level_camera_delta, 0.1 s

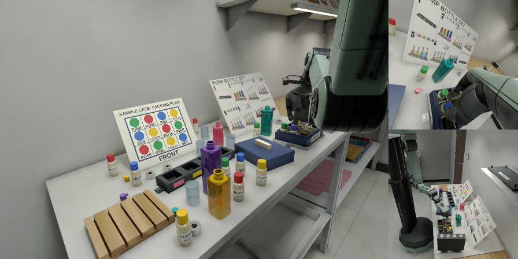R 386 265 807, 2 100 1, 8 -2 100, 16, tips 20 32 149, 20 81 150, 8 53 79, -13 50 70. Base. Camera 378, -2 33 94, 100 7 0

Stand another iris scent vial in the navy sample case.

R462483491499500500499t500500500i500499500m500499507r500499508 B500500500
